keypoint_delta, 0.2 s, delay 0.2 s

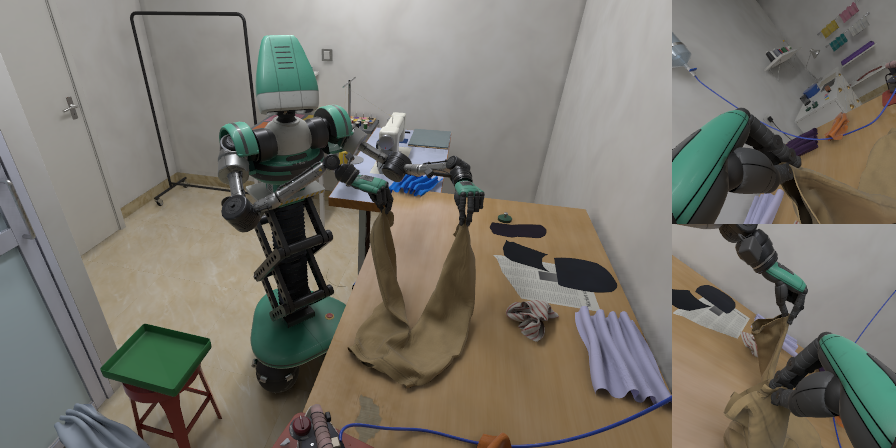R 149 629 1162, 36 93 -11, 88 -37 -30, 0, tips 14 40 126, 23 51 126, 7 52 127, -10 43 56, -22 42 51. L 383 632 1081, -1 81 -59, 0 59 81, 0, tips 15 -42 125, 26 -48 125, 6 -49 126, -11 -43 56, -22 -41 51. Base. Camera 1731, -1 51 86, 100 1 0

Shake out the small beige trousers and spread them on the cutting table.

R499501501t505536483i496482492m497480488r500500500l500500500 L500501500499501500499501500t504466483i493515493m498516489r500500500l500500500 B500500500
